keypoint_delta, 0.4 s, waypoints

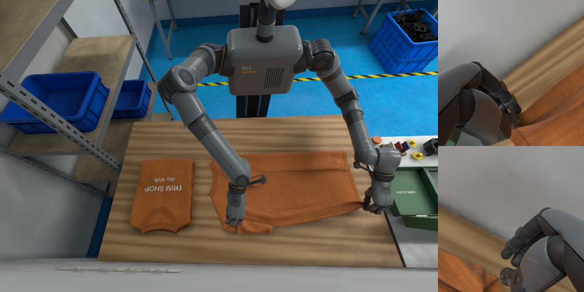R 11 828 130, -3 99 -15, -20 -15 -97, 11, tips 15 34 121, 25 62 127, 6 61 125, -14 59 121. L 546 887 179, -2 98 -18, 2 18 98, 0, tips 18 -45 120, 25 -58 125, 6 -57 124, -13 -51 121. Base. Camera 957, -7 87 48, 100 8 0

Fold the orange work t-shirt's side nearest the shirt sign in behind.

R500524476509500530494503506t501492501i501507499m500507499r499509500 L500500500t504471483i498525488m500512494r500500500 B500500500
